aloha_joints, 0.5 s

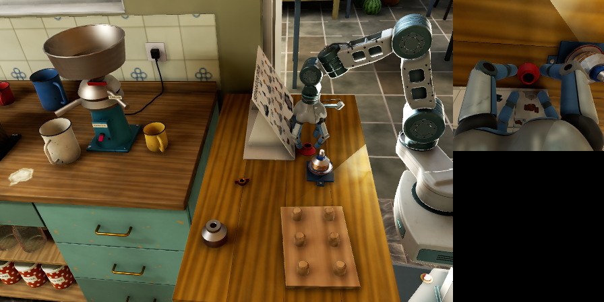R joints 68 -61 11 114 0 56 -61, 457 -200 914, -1 0 -100, 60 80 0, 66, tips 0 -42 157, 42 0 157, 0 42 158, -42 0 158. Torso joints 547. Base. Camera 441 922 1769, 21 -75 -63, -97 -22 -7
[1.192, -1.056, 0.190, 1.985, 0.000, 0.975, -1.062, 0.41, 0.000, -0.042, 0.157, 0.042, 0.000, 0.157, 0.000, 0.042, 0.158, -0.042, 0.000, 0.158, 0.547, 0.000, 0.000, 0.000]

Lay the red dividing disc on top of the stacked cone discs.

[1.194, -1.058, 0.207, 2.006, 0.004, 0.933, -1.055, 0.35, 0.000, -0.037, 0.157, 0.037, 0.000, 0.157, 0.000, 0.036, 0.158, -0.037, 0.000, 0.158, 0.547, 0.000, 0.000, 0.000]
